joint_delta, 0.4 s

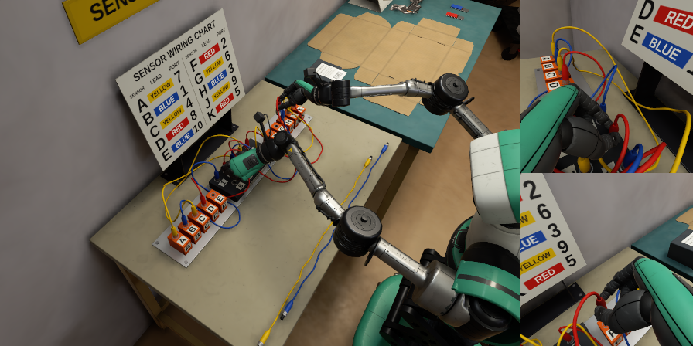R joints 128 25 -98 73 -122 70 -54, 767 -94 1049, 58 41 -70, 57 -82 0, 2, tips 16 35 124, 17 59 125, 7 45 63, -10 43 56, -22 42 51. L joints 110 1 -98 35 43 -76 135, 827 124 918, 67 -7 -74, -17 -98 -6, 0, tips 19 -35 125, 16 -56 126, 7 -45 63, -10 -43 56, -22 -42 51. Torso joints 130. Base. Camera 346 692 1805, 33 -53 -78, -84 -55 2

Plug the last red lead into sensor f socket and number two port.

R501500501500500501499498t502511497i501491497m500500500r500500500l500500500 L502491505482502503487499t500468485i506532483r500500501l500500500
